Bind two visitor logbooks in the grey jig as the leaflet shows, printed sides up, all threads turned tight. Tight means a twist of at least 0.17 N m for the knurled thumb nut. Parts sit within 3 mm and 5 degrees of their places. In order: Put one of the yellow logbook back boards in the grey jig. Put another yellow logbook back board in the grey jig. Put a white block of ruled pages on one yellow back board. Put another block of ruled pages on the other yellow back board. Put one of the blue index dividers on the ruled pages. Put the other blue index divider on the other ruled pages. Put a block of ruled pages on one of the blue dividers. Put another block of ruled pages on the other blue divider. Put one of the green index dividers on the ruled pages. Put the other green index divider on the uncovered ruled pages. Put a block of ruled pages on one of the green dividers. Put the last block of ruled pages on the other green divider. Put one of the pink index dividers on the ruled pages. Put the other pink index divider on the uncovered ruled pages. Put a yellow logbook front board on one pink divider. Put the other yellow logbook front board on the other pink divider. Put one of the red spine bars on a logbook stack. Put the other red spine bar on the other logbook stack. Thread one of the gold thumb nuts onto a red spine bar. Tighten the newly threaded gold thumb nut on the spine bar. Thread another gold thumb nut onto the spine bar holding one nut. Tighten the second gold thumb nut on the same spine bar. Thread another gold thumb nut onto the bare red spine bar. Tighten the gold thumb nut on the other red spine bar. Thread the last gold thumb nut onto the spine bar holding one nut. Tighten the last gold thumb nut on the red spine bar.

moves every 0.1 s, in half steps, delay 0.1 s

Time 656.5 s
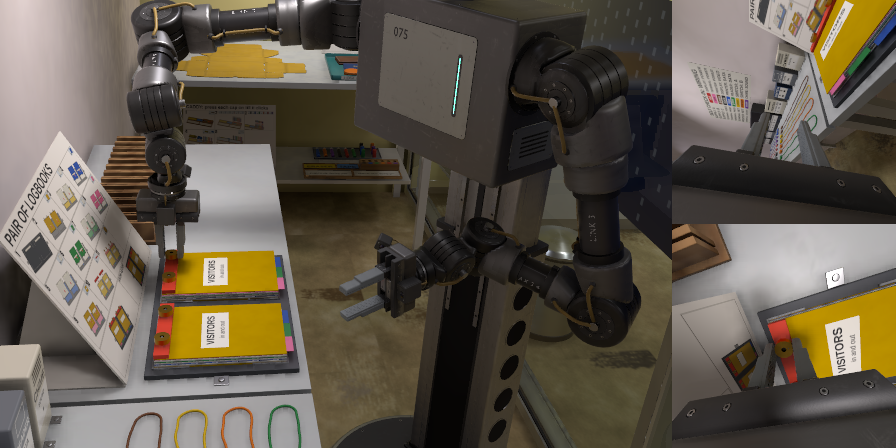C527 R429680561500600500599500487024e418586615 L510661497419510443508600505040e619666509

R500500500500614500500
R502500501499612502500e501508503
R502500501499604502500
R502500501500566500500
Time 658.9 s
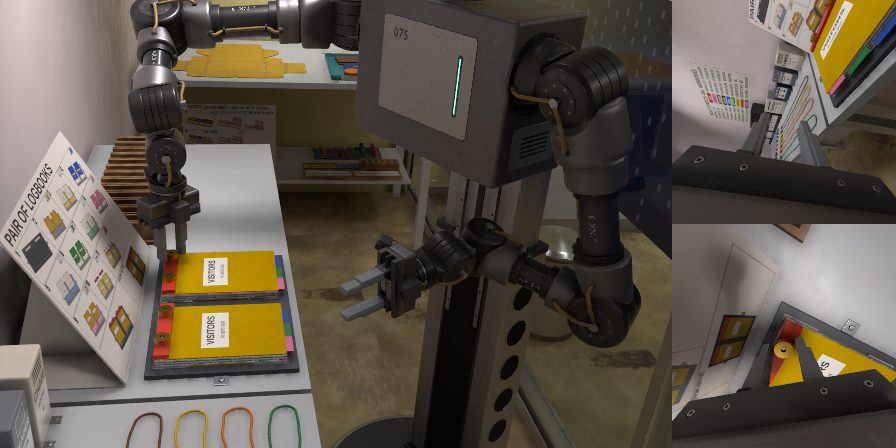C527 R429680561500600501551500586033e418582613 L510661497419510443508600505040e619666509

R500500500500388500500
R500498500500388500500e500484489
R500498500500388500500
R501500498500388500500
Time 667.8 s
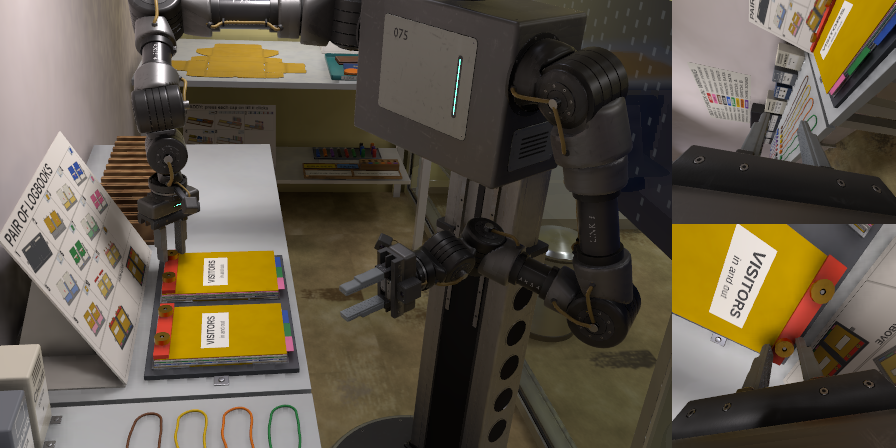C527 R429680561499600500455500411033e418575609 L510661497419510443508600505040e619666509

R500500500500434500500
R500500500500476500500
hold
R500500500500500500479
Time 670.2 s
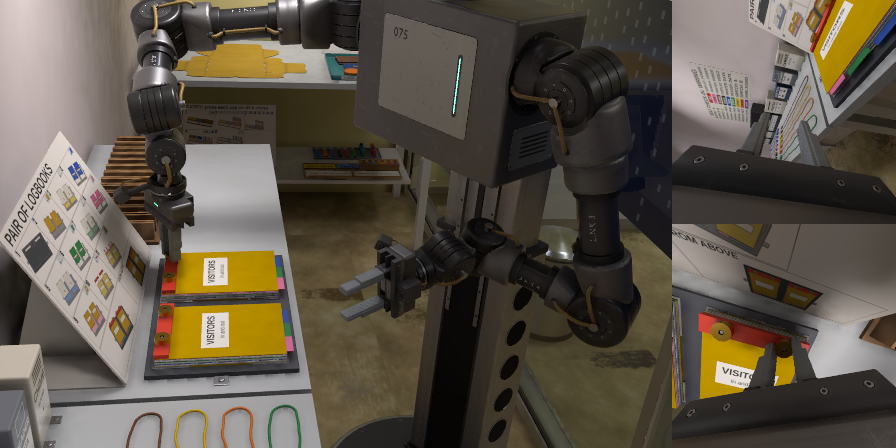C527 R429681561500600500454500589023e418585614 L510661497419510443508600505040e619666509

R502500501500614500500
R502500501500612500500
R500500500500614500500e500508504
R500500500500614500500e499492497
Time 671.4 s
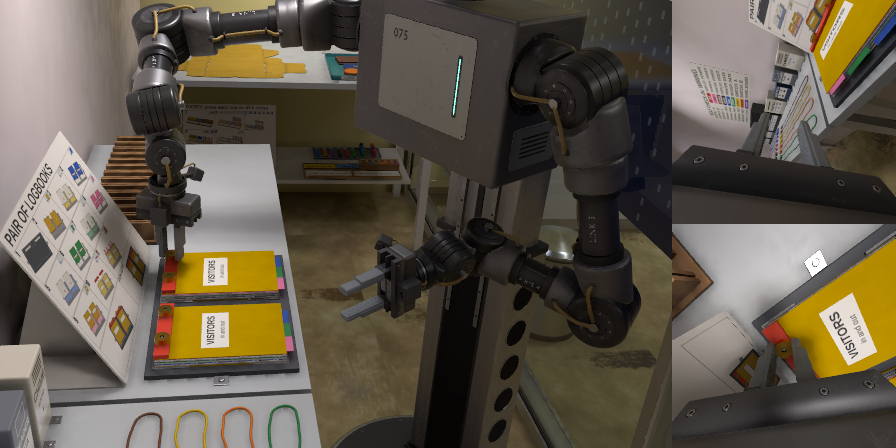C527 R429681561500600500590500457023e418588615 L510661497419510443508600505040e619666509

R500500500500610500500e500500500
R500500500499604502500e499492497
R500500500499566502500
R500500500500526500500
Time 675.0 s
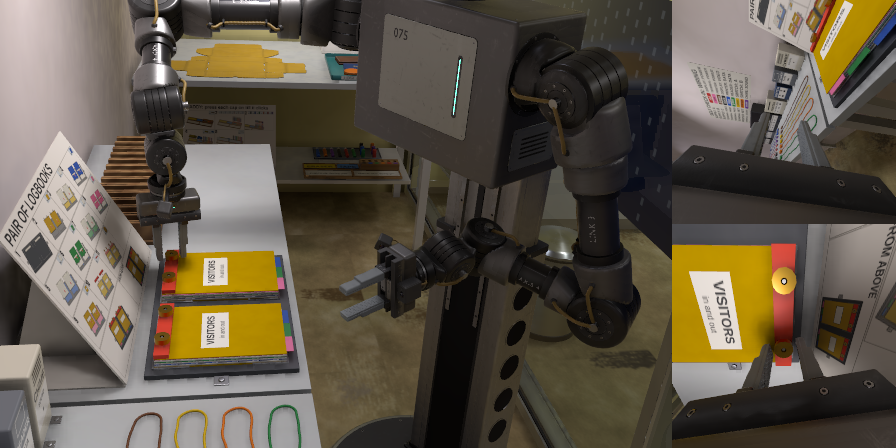C527 R429681561499600501423500437033e418575609 L510661497419510443508600506040e619666509

R499500502500388500500
R498500499501386498500
R500500500501394498500
R500500500500434500500
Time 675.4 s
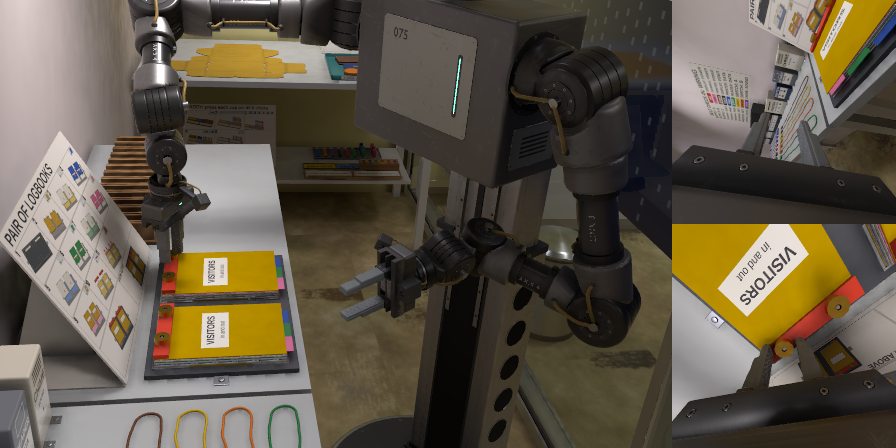C527 R429681561500600500482500402033e418574608 L510661497419510443508600505040e619666509

R502500501500476500500
hold
R500498500500500500479
hold
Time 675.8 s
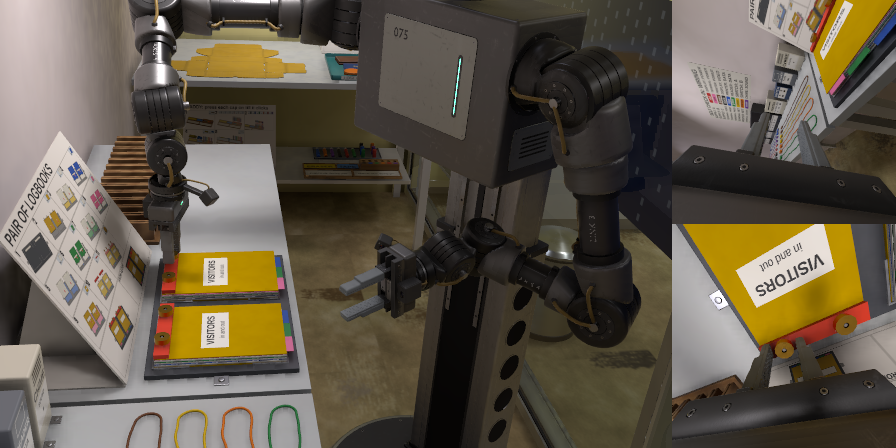C527 R429681561500600500493500400033e418573608 L510661497419510443508600505040e619666509

hold
R500500500
hold
hold
R500500500500508500500
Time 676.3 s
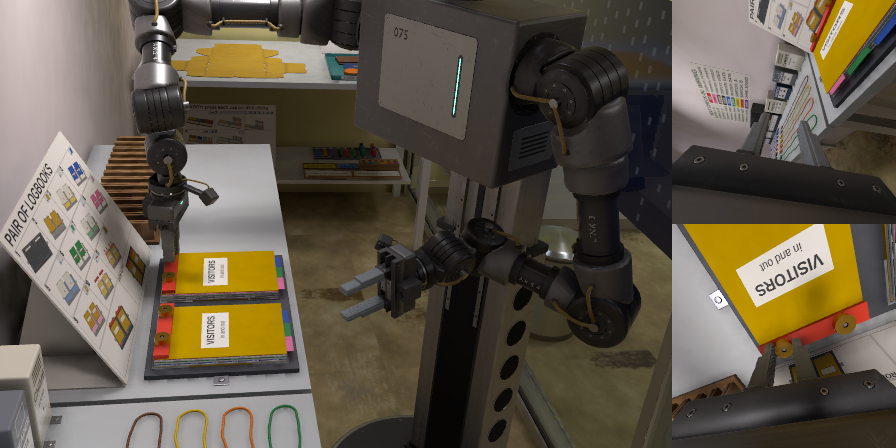C527 R429681561500600500493500400024e418573608 L510661497419510443508600505040e619666509

R500500500500546500500
R500500500500588500500
R500500500500608500500e499512508
R500500500500612500500
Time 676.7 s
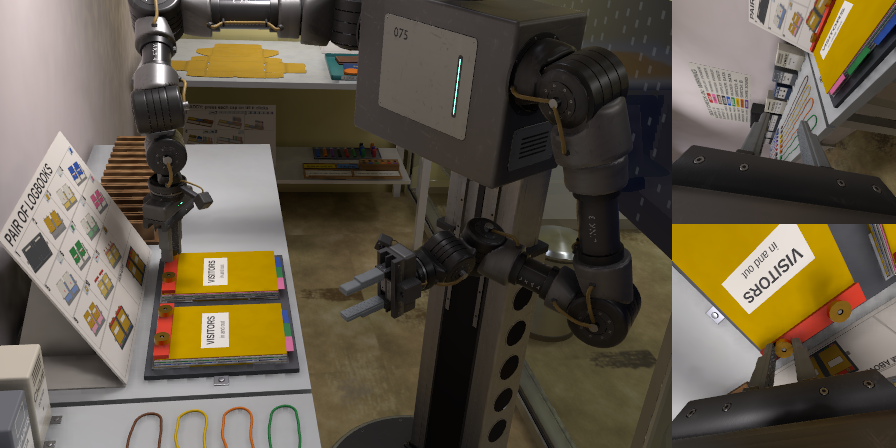C527 R429681561500600500453500412024e418576609 L510661497419510443508600505040e619666509

R500500500499614502500
R500500500499614502500
R500500500499614502500e500514506
R500500500500612500500
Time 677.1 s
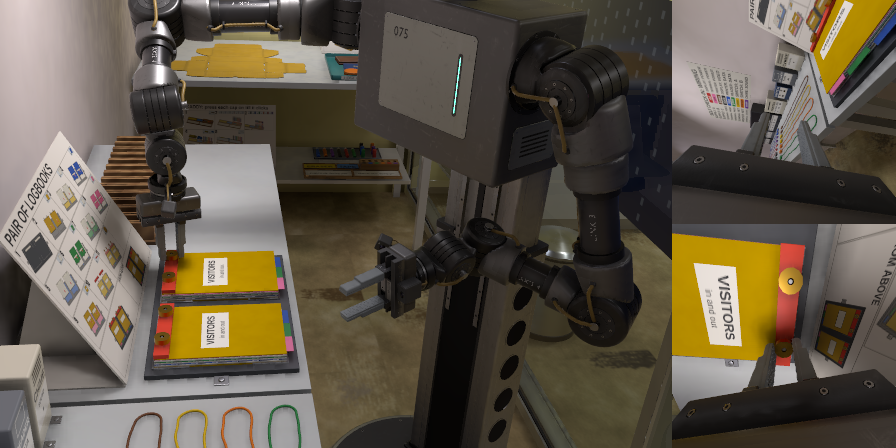C527 R429681561500600501403500476024e418579611 L510661497419510443508600505040e619666509

R500500500500612500500
R500500500499614502500e500512504
R502502501499612502500
R502502501499612502500
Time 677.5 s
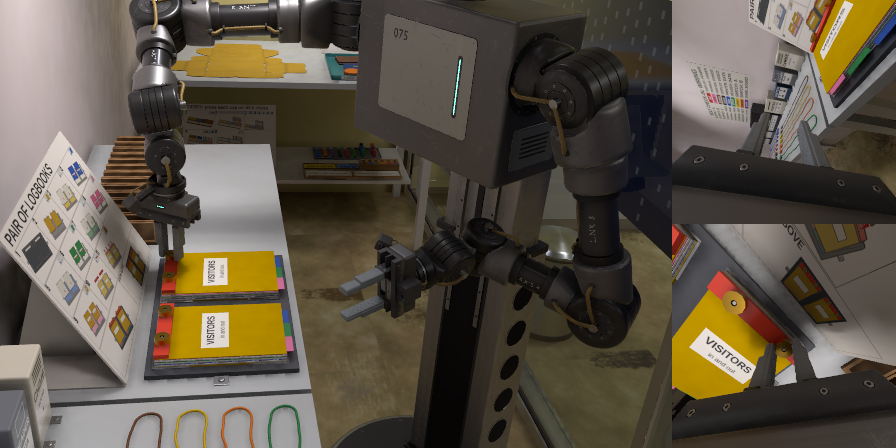C527 R429681561500600500422500563023e418582612 L510661497419510443508600505040e619667509

R502502501500612500500
R502502501500612500500e500508504
R502502501500614500500
R502502501500612500500
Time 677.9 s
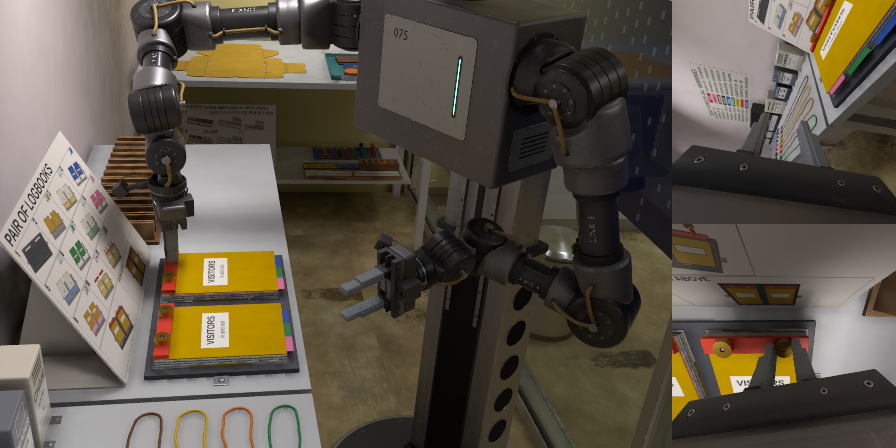C527 R429681561499600500484500599023e418584614 L510661497419510443508600505040e619666509

R502502501500612500500
R500502500500608500500
R500500500500584500500
R500500500500556500500
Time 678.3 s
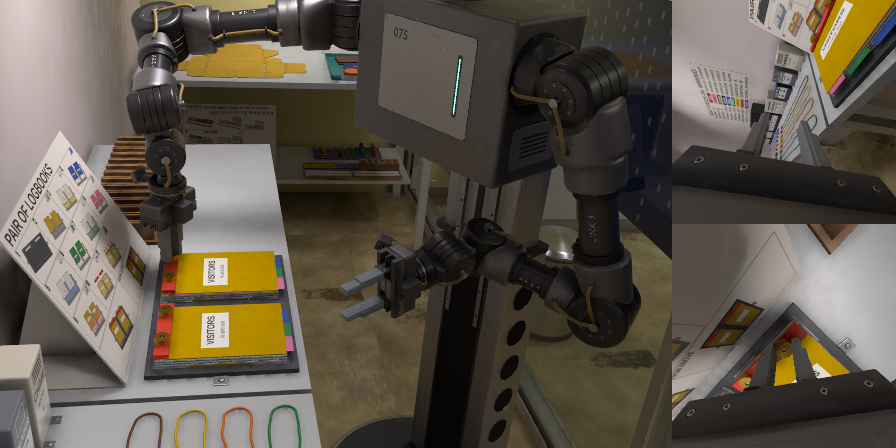C527 R429681561500600500558500581022e418588615 L510661497419510443508600505040e619666509

R500502500500542500500
R500502500499538502500e499498502
R500500500499538502500e498488499
R500500500500538500500e498484493
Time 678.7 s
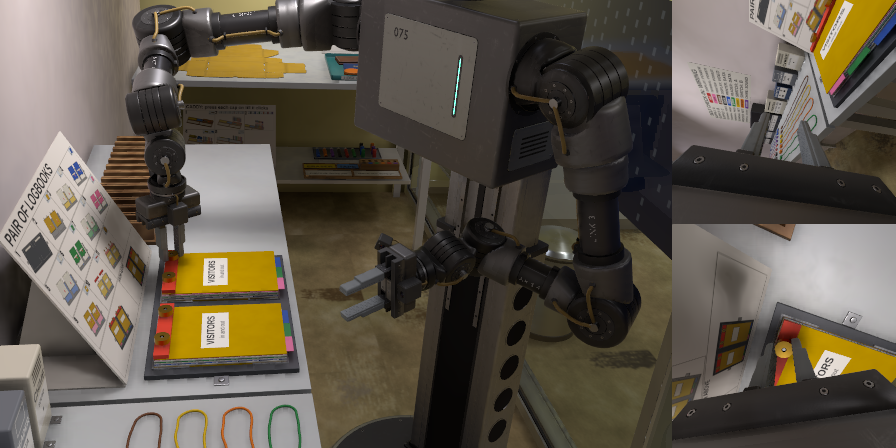C527 R429681561499600500580500560023e418587615 L510661497419510443508600505040e619667509

R500500500500538500500
R500500500500538500500
R500500500500538500500
R500500500500488500500
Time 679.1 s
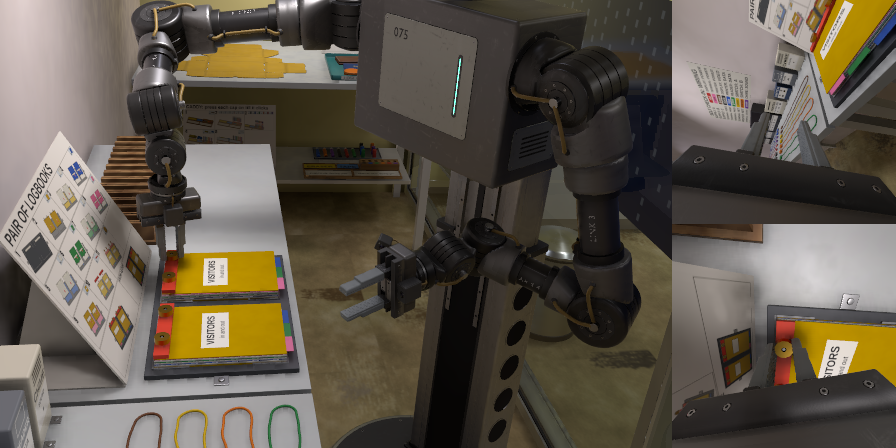C527 R429681561500600500593500536023e418587614 L510661497419510443508600505040e619666509

hold
hold
hold
hold
R500500500500506500500
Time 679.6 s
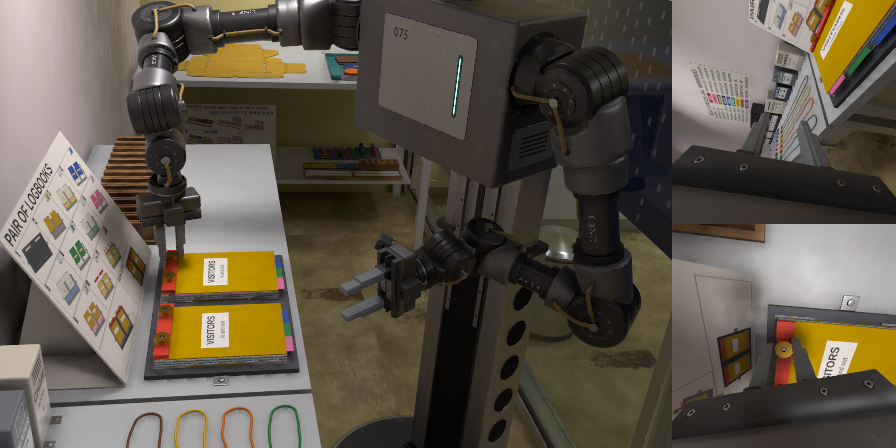C527 R429681561500600500590500544023e418587614 L510661497419510443508600505040e619666509

R500500500500510500500
R500500500500514500500
R500500500500514500500
R500500500500510500500
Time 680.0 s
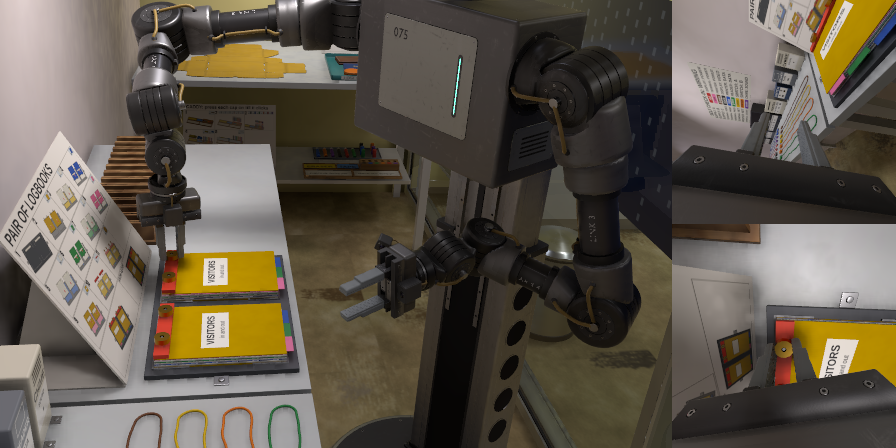C527 R429681561500600500593500538023e418587614 L510661497419510443508600505040e619666509

hold
hold
R500500500500504500517
hold
hold
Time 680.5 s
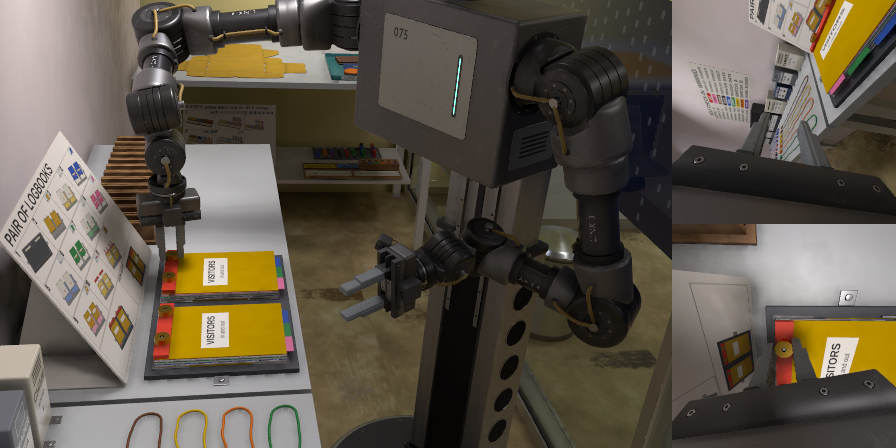C527 R429681561500600501593500536040e418587614 L510661497419510443508600505040e619666509

hold
R500480500
R501446503e495446502
R504426517499500502508e494422515
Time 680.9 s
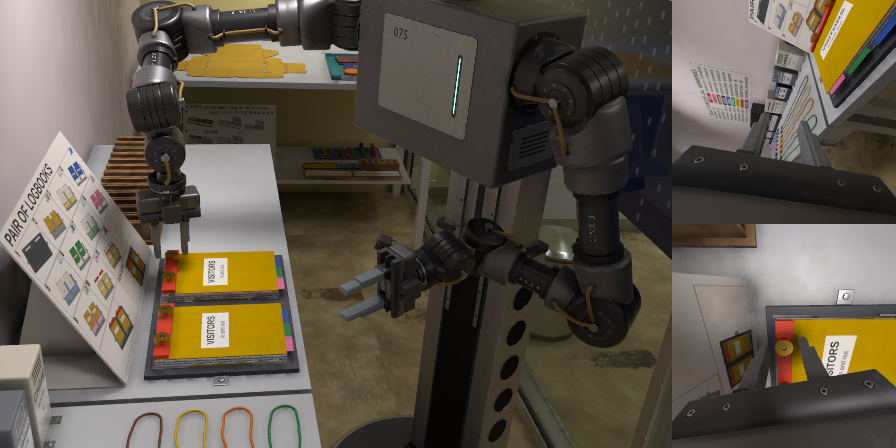C527 R429673561499600500593500536047e418582615 L510661497419510443508600505040e619667509

R509430542e499424536 Le500500500
R512444567501500498510e502448565
R513456587501500498500e507466586
R515462598500500500511e513466598
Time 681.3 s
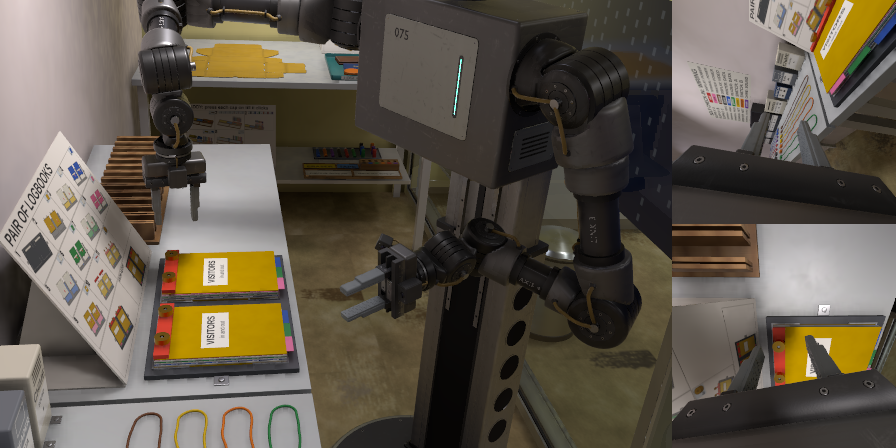C527 R431662577499600500593501536065e418570628 L510661497419510443508600505040e619666509

R517464599e520462596
R520462598501500498511
R520462596
R515470577
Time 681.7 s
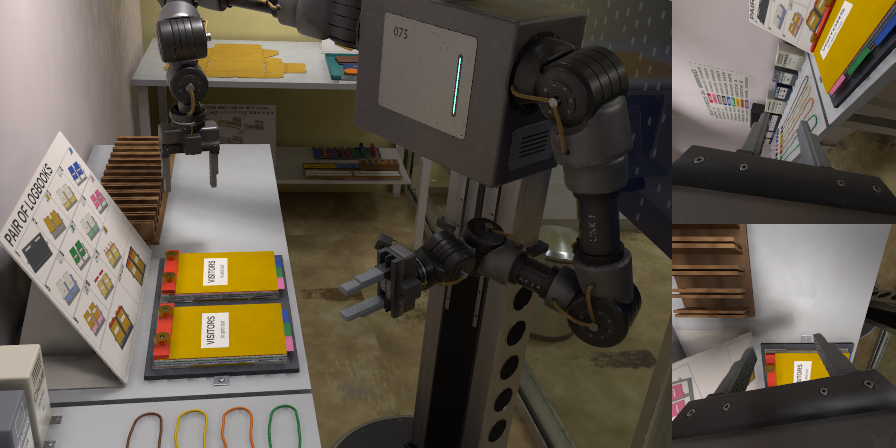C527 R435654597499600500593501536080e424565650 L510661497419510443508600505040e619666509

R506486539
hold
hold
hold
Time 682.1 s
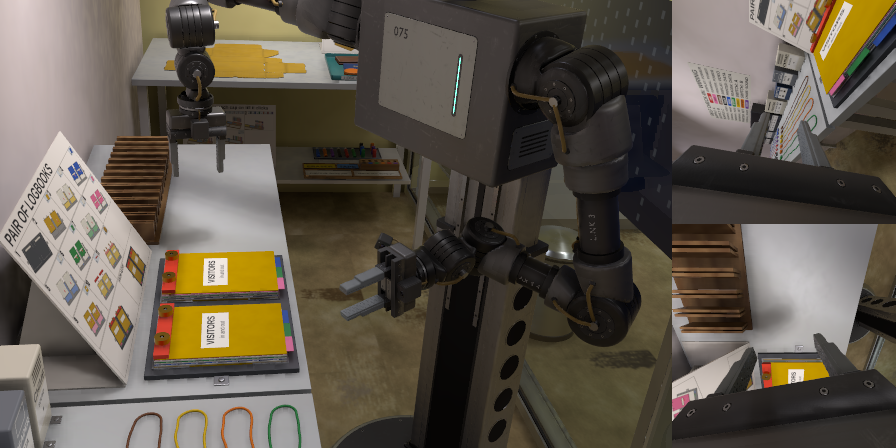C527 R436653600500600500593500536080e426565656 L510661497419510443508600505040e619666509

hold
hold
hold
R500500500
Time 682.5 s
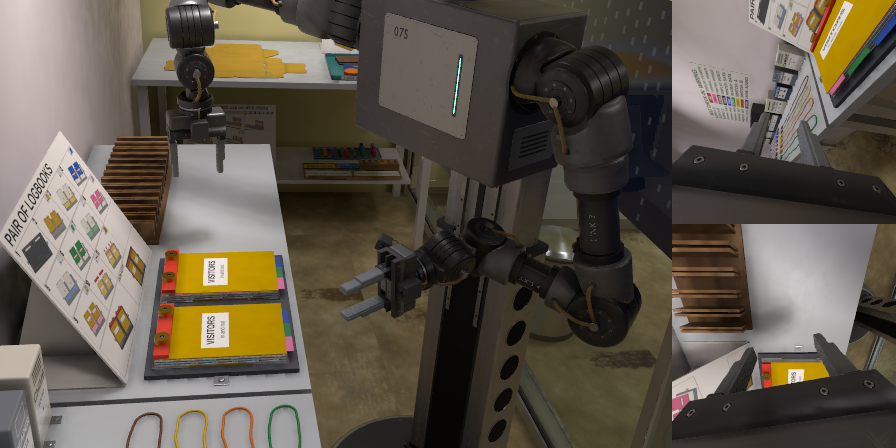C527 R436653600500600500593500536080e426565655 L510661497419510443508600505040e619666509

hold
hold
hold
hold
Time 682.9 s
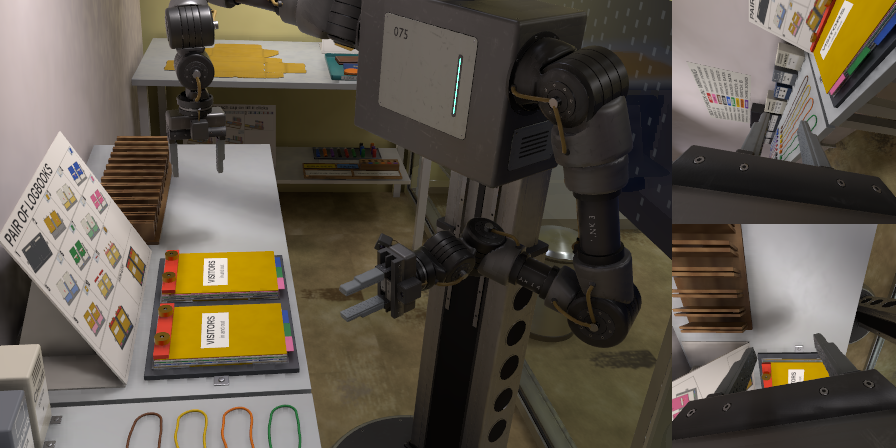C527 R436653600500600500593500536080e426565656 L510661497419510443508600505040e619666509

hold
hold
hold
hold
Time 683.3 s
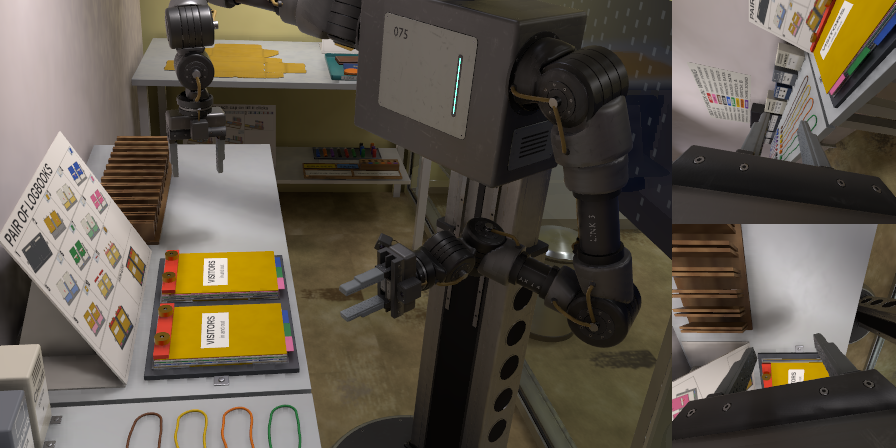C527 R436653600500600500593500536080e426565656 L510661497419510443508600505040e619666509

hold
hold
hold
hold
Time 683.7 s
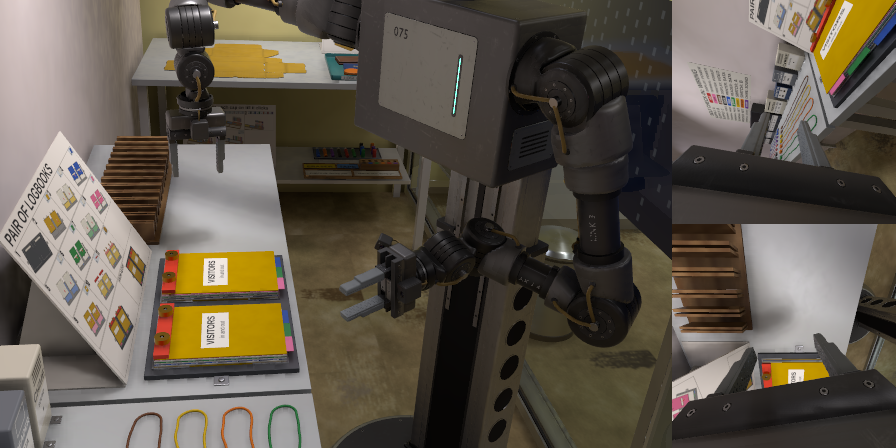C527 R436653600500600500593500536080e426565656 L510661497419510443508600505040e619666509

done
